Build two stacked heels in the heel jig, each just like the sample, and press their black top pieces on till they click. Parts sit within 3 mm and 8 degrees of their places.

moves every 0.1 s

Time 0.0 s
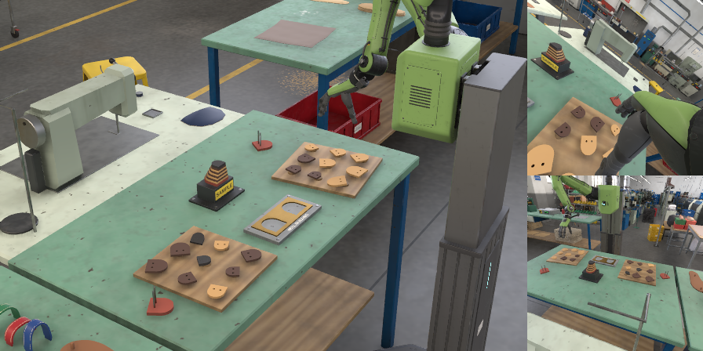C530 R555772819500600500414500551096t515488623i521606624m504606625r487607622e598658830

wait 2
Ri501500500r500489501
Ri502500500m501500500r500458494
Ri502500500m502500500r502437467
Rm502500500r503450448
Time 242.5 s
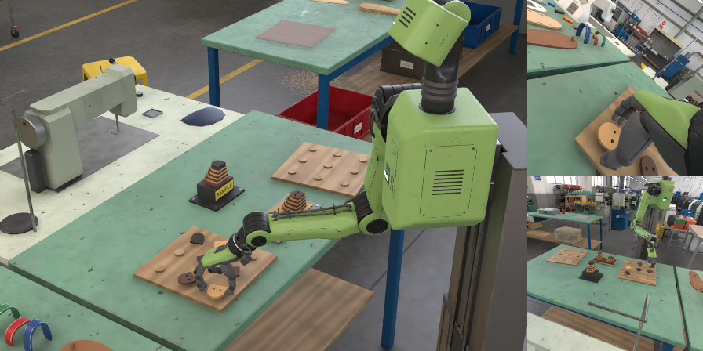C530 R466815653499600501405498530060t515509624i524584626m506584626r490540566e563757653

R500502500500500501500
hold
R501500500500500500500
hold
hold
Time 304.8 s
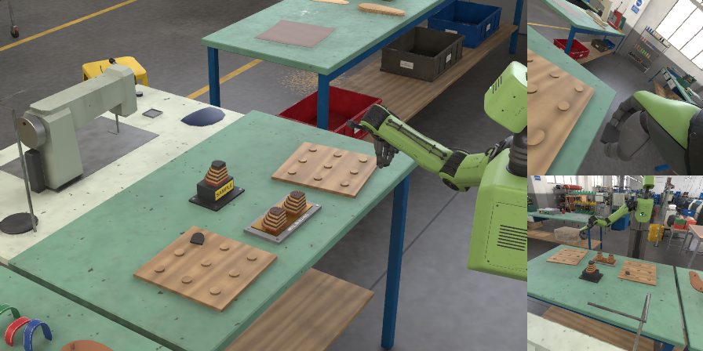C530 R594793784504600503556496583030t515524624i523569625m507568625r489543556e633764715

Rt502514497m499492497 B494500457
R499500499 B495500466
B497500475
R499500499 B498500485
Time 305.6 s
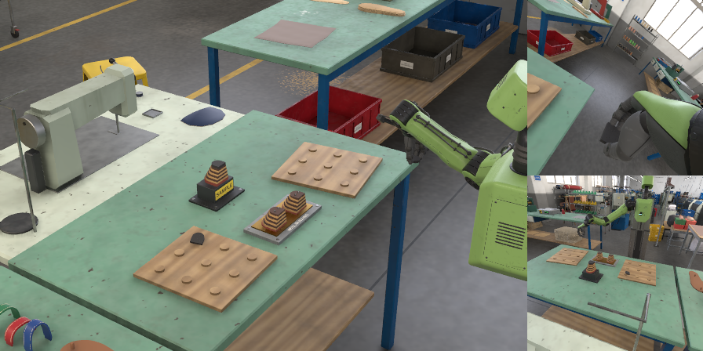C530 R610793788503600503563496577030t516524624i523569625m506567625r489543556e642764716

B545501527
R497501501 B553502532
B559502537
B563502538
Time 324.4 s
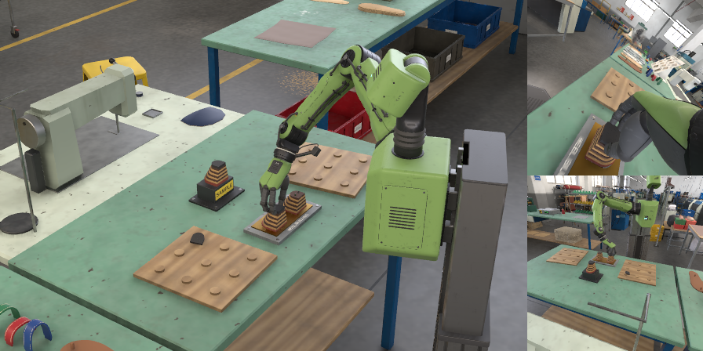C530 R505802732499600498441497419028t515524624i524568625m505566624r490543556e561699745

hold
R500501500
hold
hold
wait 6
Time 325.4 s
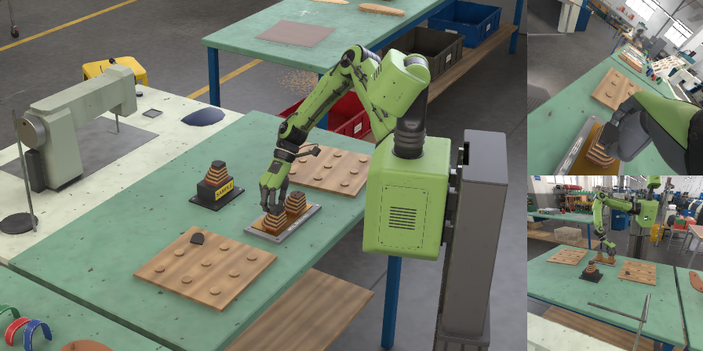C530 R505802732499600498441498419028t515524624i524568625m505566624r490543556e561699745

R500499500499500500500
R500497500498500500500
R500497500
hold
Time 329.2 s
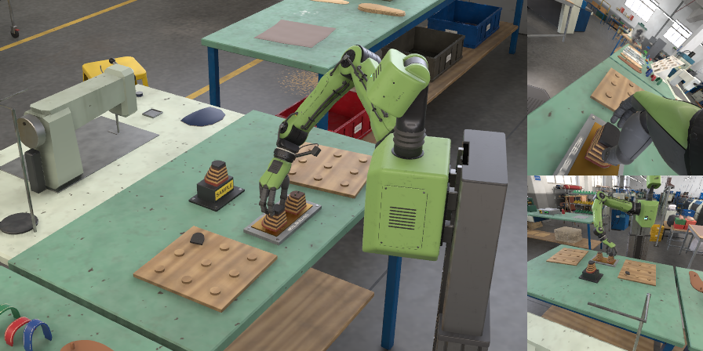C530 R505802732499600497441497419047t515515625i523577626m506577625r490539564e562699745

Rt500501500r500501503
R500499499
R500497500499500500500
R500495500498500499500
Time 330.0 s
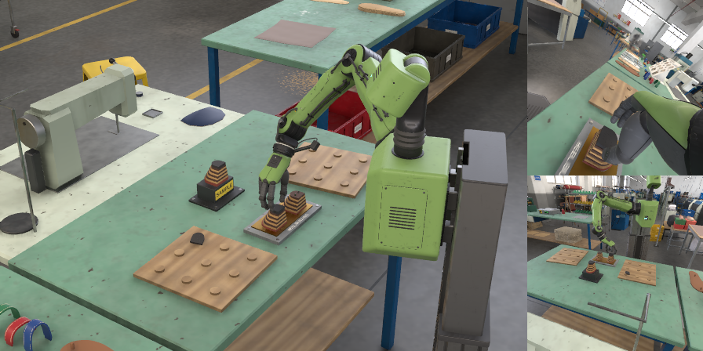C530 R505798732500600492442493419046t515516625i524577626m506577625r490540566e562699745

hold
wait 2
Rt500505500i500496500m500496500
Rt500513500i500488500m500488500
Rt500513500i500488500m500488500
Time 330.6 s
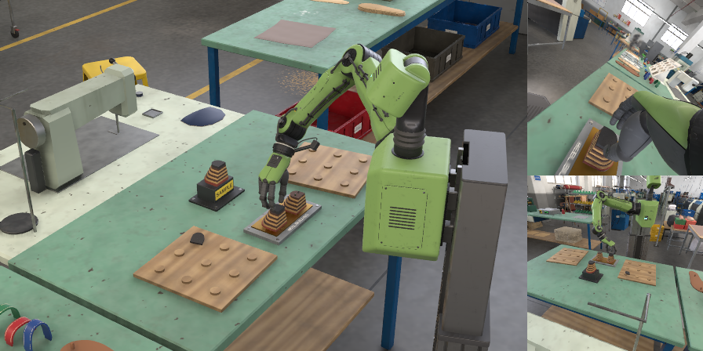C530 R505798732500600492442493419031t515524625i524569626m506570625r490540566e562699745

Rt500512500i500489500m500488500
Rt501509498i500495499m500496499r500500499
Rt500502500i500496500m500497500r500499500
Rt500508498i499495499m500496499r500500499
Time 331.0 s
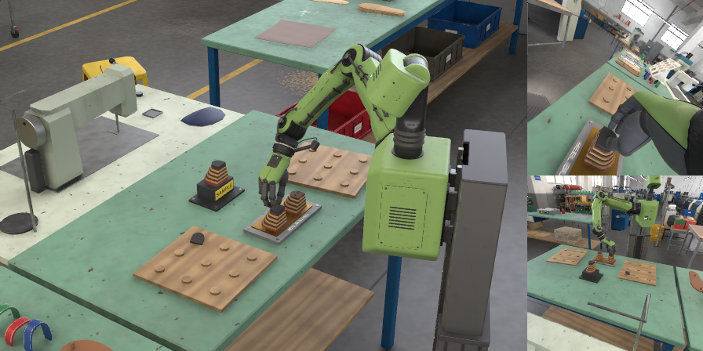C530 R505798732500600492442493419014t516533624i524561625m506562625r490540566e562699745

R501501500t501518494i499490497m499490497r500500497
R502503501t500499500i500501500m500499500r500501500
R502505501501500501500i501504501m500503501r500500501
R501506500503500501500t499489503r500500502
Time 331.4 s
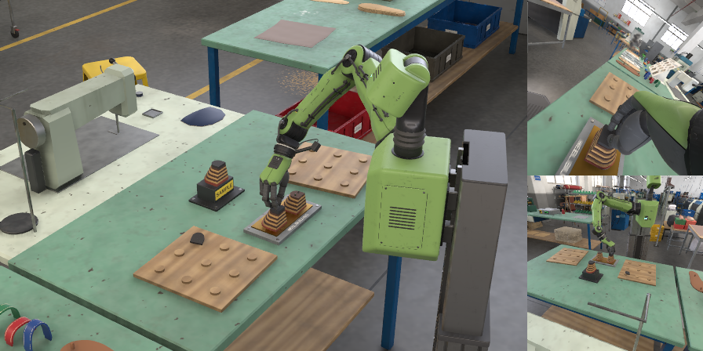C530 R505800732499600493442494419005t516539622i523559625m506559624r490540565e563699746

R500507499503500501500t499493502
R501509499503500500500t499492502m500502501
Rt499492503i500502501
R502509501500500500500t498491503i500503501m501502502
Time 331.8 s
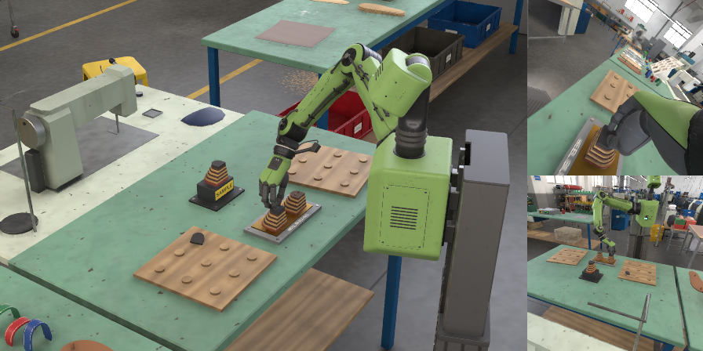C530 R505800732499600496442497419007t516537623i523559625m506560625r490540566e561698745

Rt498490503m501503502
Rt497490503
R503508501t497484503i501507501m500508502
R503504502497500500500t496473501i500517500m500518501
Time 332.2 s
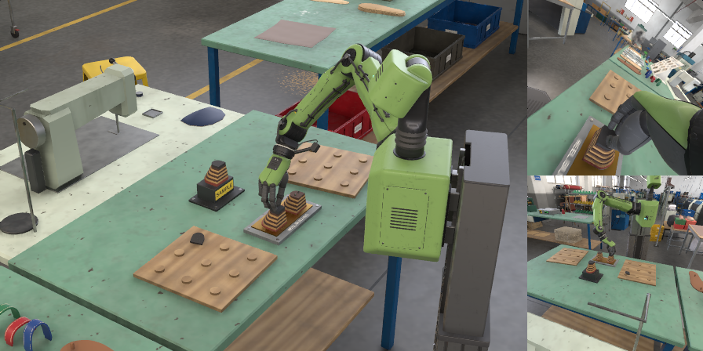C530 R504800731499600496442496419013t517536624i524564626m507563625r490540566e561698745

R503500503496500499500t496465500i500522499m500525500
R503498503496501500500t497464499i500512499m500516499
R504499502t497470498i500503500m500503499
R502498501498500500500t500499500m500496500
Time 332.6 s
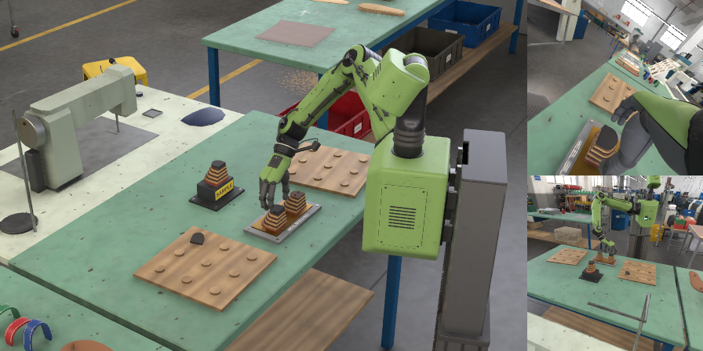C530 R505799732500600491441493419067t513498623i524580625m507581625r490540566e563699746

Rt501513501
R499498499t502516501i500499500
hold
Rt501504500
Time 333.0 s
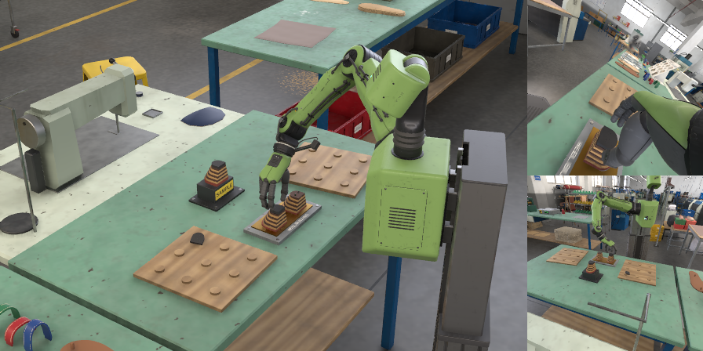C530 R505798732500600490442492419049t515514624i524578625m507578625r490540566e563699746

hold
hold
R500502499501500500500
R500505499502500501500
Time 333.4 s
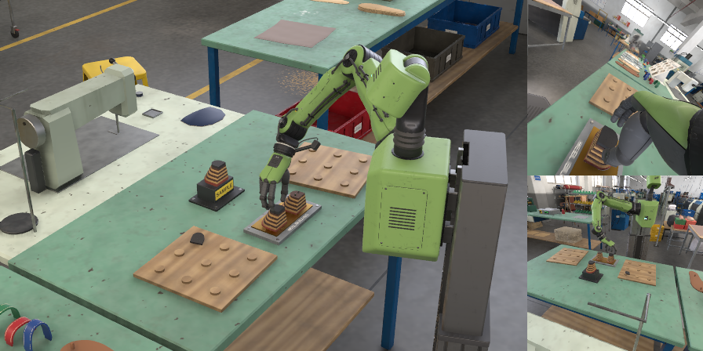C530 R505799732500600491442493419049t515515624i524578625m507578625r490540566e563699746

R501507499503500501500
R501507499503500501500
R500506499503500500500
R500504499502500500500
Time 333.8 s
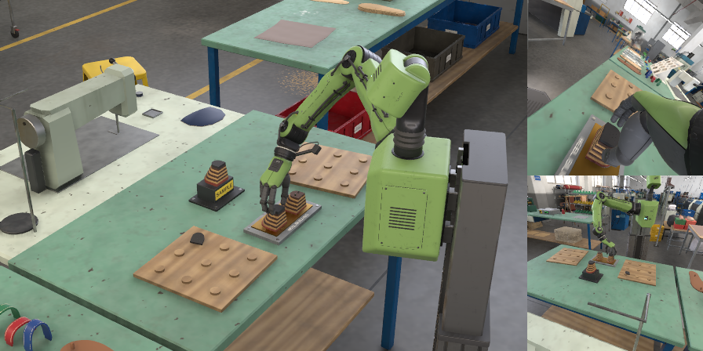C530 R505802732499600495442496419049t515515624i524578625m507578625r490540566e562700746

hold
hold
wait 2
Rt500504500i500496500m500496500
Ri500495500m500495500
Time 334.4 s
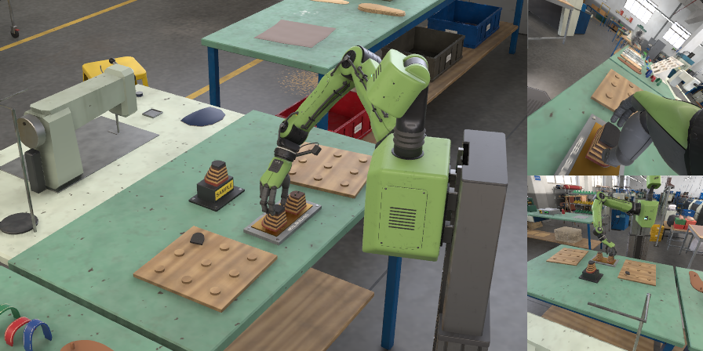C530 R505802732499600496442496419047t515515624i524577625m507578625r490540566e562700746

Rt500504500i500495500m500495500
Rt500504500i500495500m500495500
Rt500504500i500495500m500495500
Ri500498500m500495500
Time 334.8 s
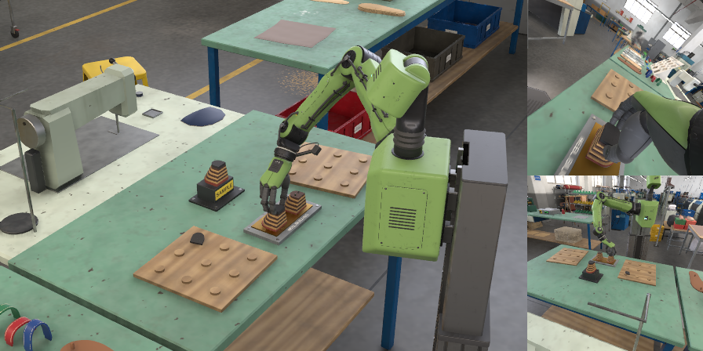C530 R505802732499600496442496419035t515521624i524571625m507571625r490540566e562700746

Rt500504500i500501500m500495500
Rm500499500
Ri500497500m500497499
Rt501513497i499492498m499492497r500500498
Rt502522494i499488497m499488495r500500497
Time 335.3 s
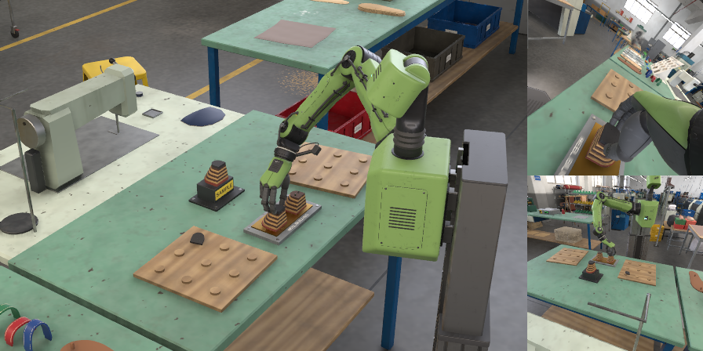C530 R505802732499600496442496419031t515523624i524570625m506568626r490540566e562700746

Rt502525493i499488497m499487495
Rt502525492i499487497m500487495r500500497
Rr500500497
Ri498487497
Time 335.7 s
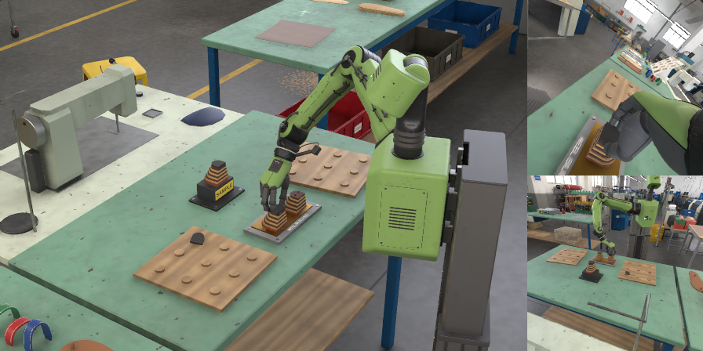C530 R505802732499600496442496419029t516524624i525569625m506567625r490540561e562700746

R500498500t501524493r500500497
hold
R500498500500500500500
Rr500501498
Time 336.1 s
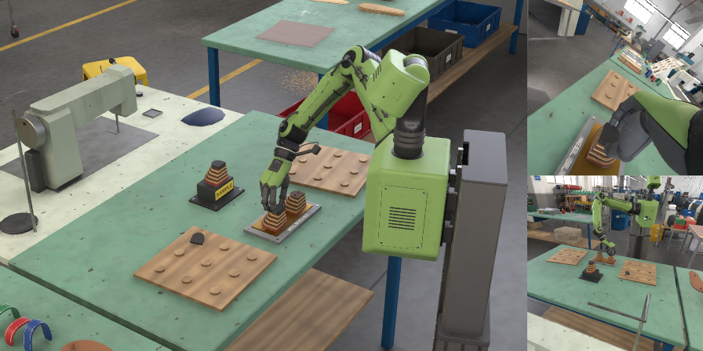C530 R505802732499600495442495419029t515524624i524569625m506567625r490540559e562700746

hold
hold
R501501499r500501499
R501503499502500500500
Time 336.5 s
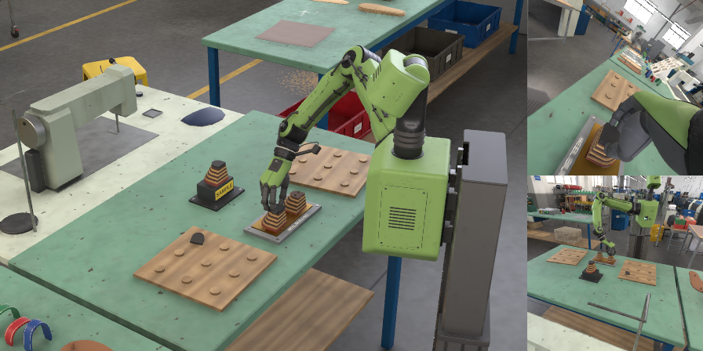C530 R505802732499600495442495419029t515524624i524569625m506567625r490542557e562700746

hold
hold
hold
Rt502519495i498490498m500491497r500501499
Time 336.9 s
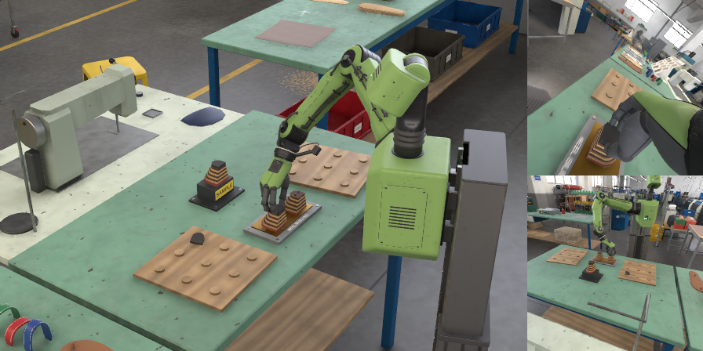C530 R505802732499600497442497419029t515524624i524569625m506567625r490542556e562699746

R500500500t501506499i499497499m500497499r500501500
Rt500499500i500501500m500501500r500499500
R501500500499500500500t500498500i500502500m500502500r500499501
Rt500497500i500503500m500503500
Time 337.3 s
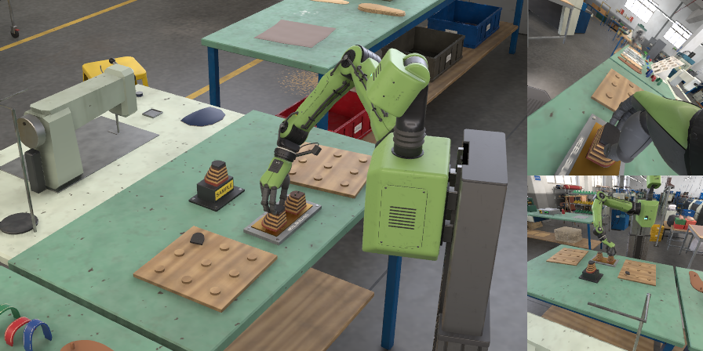C530 R505802732499600496442496419034t515522624i524571625m506570625r490542557e562699746

R500498500499500500500t500496500i500504500m500503500
R499484501494498499500t500492500i500508500m500509500r500499504
R499471502490496498500t500494500i500506500r500499505
R500477501492497498500m500505500r500498506
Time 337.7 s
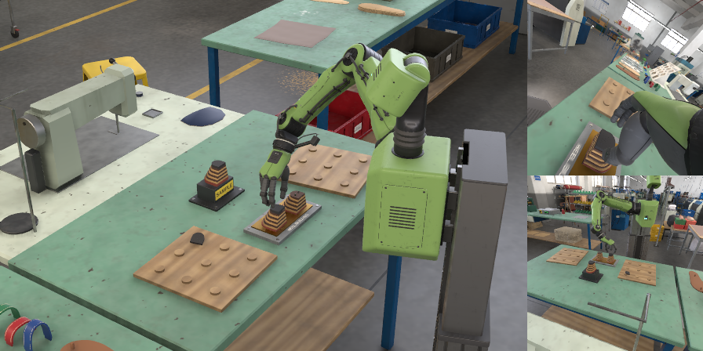C530 R505794732501599487444490418049t515515624i524578625m506579625r490541561e563698745

Rr500499505
Rr500500504
hold
hold
hold
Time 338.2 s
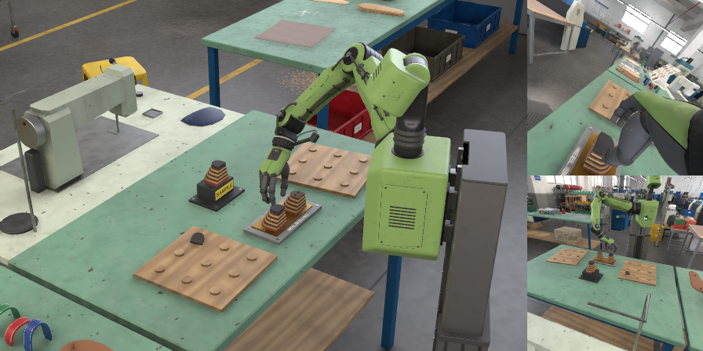C530 R505794732502599486445489418050t515514624i524579625m506579625r490541566e563698745

B501500504
B504500514
R499500500 B509500530
R497500499 B513501546
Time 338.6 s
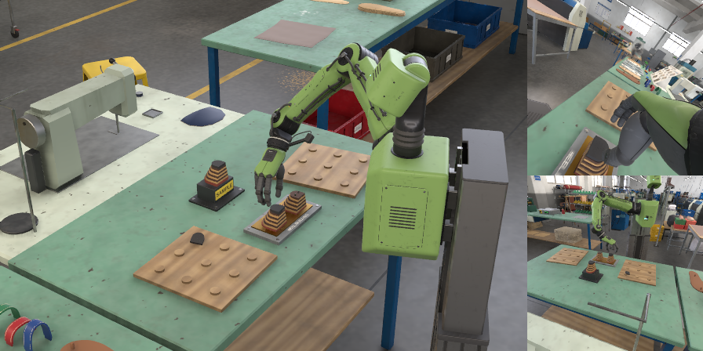C530 R500793729502599486448489415050t515514624i524579625m506579625r490541566e556698745

B516501558
R497500498500499500500 B518501566
B520501570
B521501572
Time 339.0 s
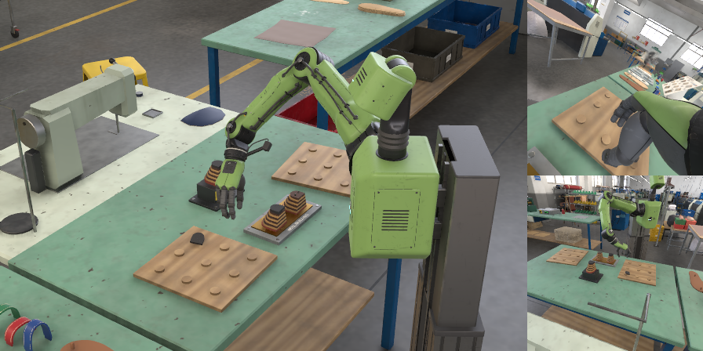C530 R472794712505599486466489407050t515514624i524579625m506579625r490541566e525698738

B520501570
B518501564
B515501554
B512501540
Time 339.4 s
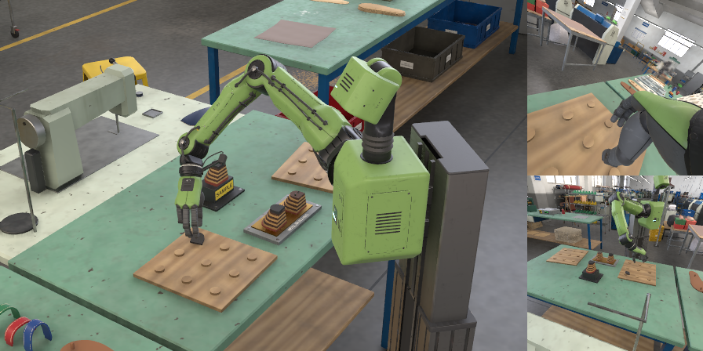C530 R449794689507599487484489402050t515514624i524579625m506579625r490541566e496698725

R502499501 B507500525
R502500502
hold
hold
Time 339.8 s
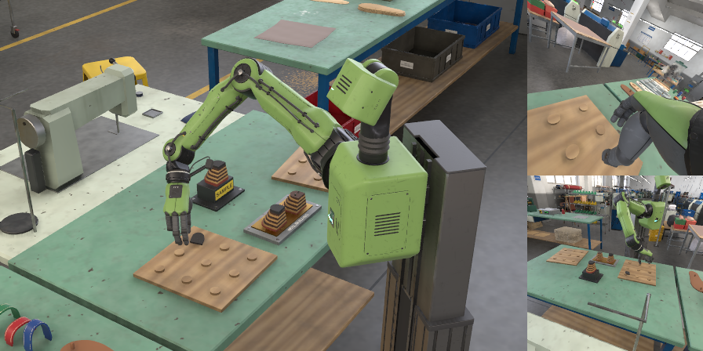C530 R444794684508599488488489401050t515514624i524579625m506579625r490541566e490698722

hold
hold
hold
hold
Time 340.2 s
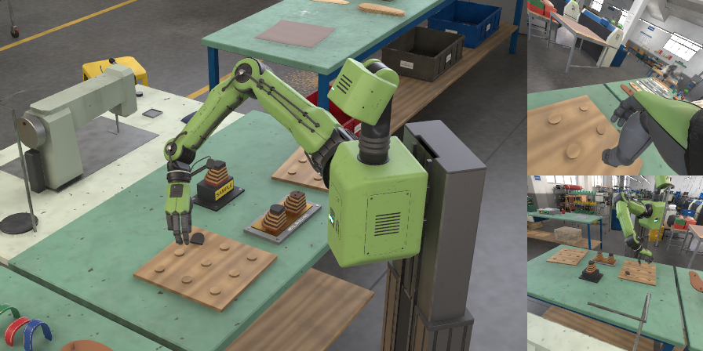C530 R444794684508599488488489401050t515514624i524579625m506579625r490541566e490698722

R500500500
R495502501500504504500
R488504502501508508500
R479504505502514514500
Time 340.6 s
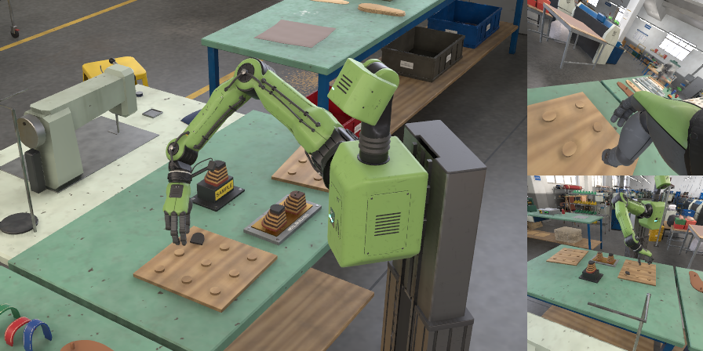C530 R442794685501599488483488402050t515514624i524579625m506579625r490541566e492699724

R472504508502519519500
R470503510503522520500
R471503512503524519500
R475504515503526518500
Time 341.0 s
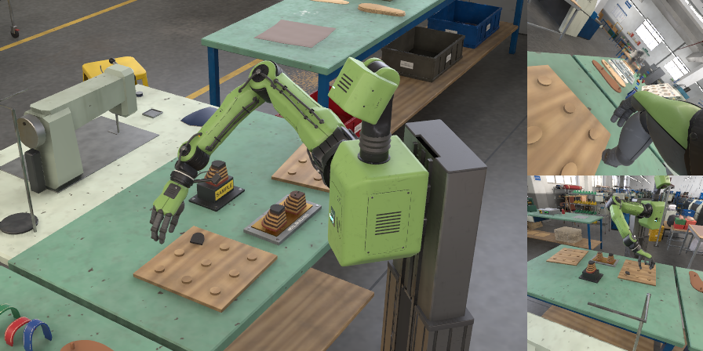C530 R428796689472596497457484411050t515514624i524579625m506579625r490541566e502706731

R481504518503527516500
R488504520503528514500
R495504521503529512500
R501505521503530509500
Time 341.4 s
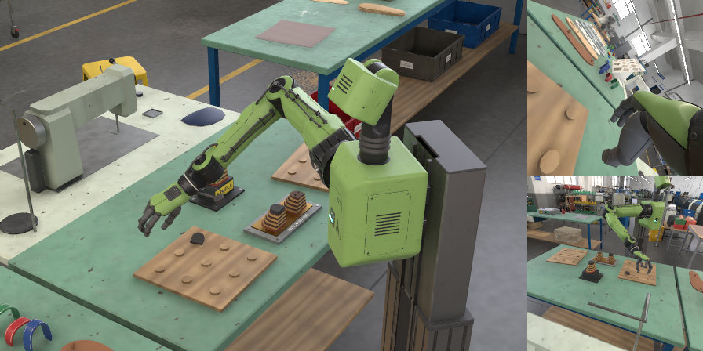C530 R422797698455588516428476434050t515514624i524579625m506579625r490541566e513720737

R507505521503531507500
R514506520502531504500
R520506519502531502500
R526506516502531500500
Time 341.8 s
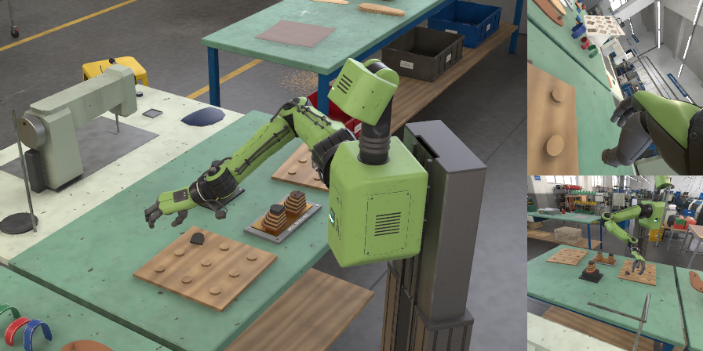C530 R428800708462584539408472472050t515514624i524579625m506579625r490541566e523737738

R531507512501531498500
R537509507499530495500
R539511503498528493500
R531512500498520493500
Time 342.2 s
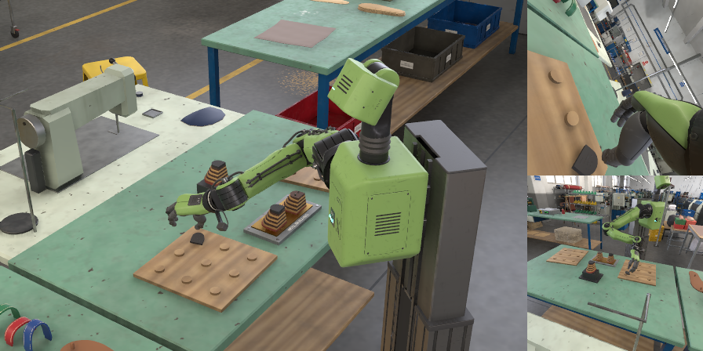C530 R444804712487586549404477515050t515514624i524579625m506579625r490541566e531758732

R519512499498512495500
R509507499498505497500
hold
R500500500
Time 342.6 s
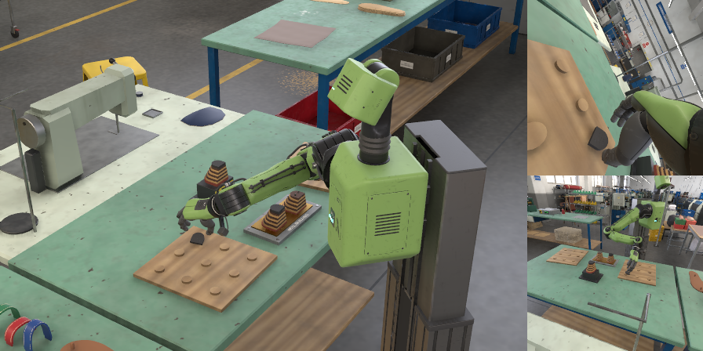C530 R449807711497588548405482526050t515514624i524579625m506579625r490541566e532764729

R500500500500500500500
R500501500
R499509501499499499500
R499518501497499498500
R500519500497498499500
